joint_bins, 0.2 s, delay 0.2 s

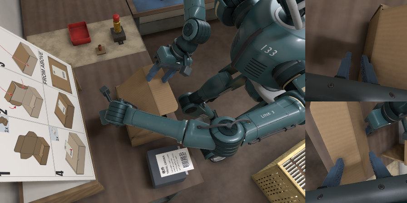R joints 138 14 -118 113 -81 62 3, 441 -22 965, 50 -1 -87, 87 -2 50, 55. L joints 92 8 -103 48 -58 67 -58, 601 -7 814, -1 -43 -90, -100 2 0, 22. Torso joints 263. Base. Camera 622 376 1591, -19 -44 -88, -94 33 4

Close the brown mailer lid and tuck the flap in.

121 125 123 128 118 123 134 129 128 128 128 128 128 128 128 51 128 128 128 128
